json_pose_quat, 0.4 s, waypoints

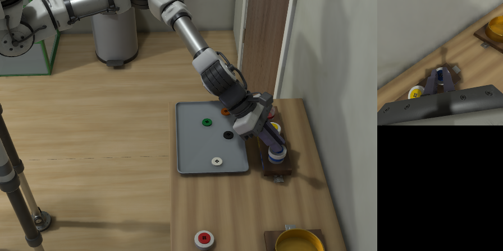R 763 -482 74, 49 -54 -69, -74 -67 -1, 13. Base. Camera 238 -1142 975, 28 64 -72, 92 -40 0
{"arm": {"position": [0.763, -0.482, 0.074], "rotation": [0.158, 0.839, -0.373, 0.363], "gripper": 0.013}, "base": [0.000, 0.000, 0.000]}

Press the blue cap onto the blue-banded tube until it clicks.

{"arm": {"position": [0.763, -0.482, 0.065], "rotation": [0.158, 0.839, -0.374, 0.361]}}
